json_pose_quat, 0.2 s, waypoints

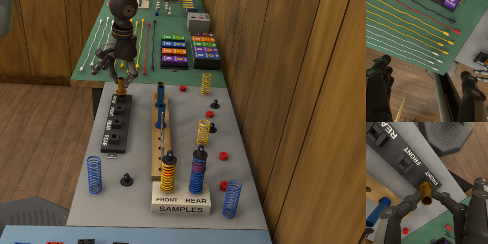R 398 -45 903, -3 6 -100, -57 82 6, 15, tips 0 -18 145, 23 90 139, 0 15 147, -23 90 139. L 445 276 1079, 0 0 -100, 0 -100 0, 126, tips 0 76 145, 23 -74 147, 0 -74 147, -23 -74 147. Base. Camera 153 -1054 1451, 35 76 -55, 93 -37 8
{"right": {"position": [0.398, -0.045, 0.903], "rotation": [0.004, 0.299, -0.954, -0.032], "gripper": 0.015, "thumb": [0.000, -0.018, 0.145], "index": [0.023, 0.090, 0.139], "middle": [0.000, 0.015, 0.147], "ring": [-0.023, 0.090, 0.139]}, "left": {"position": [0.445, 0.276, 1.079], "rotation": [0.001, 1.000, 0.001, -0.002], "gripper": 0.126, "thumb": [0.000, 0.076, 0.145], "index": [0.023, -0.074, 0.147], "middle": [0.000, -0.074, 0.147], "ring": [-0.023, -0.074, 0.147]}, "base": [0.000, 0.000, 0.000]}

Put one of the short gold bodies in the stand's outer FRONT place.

{"right": {"position": [0.398, -0.045, 0.897], "rotation": [0.010, 0.299, -0.954, -0.030], "gripper": 0.000, "thumb": [0.000, -0.013, 0.143], "middle": [0.000, 0.007, 0.143]}, "left": {"rotation": [0.000, 1.000, 0.001, -0.001]}, "base": [0.000, 0.000, 0.001]}
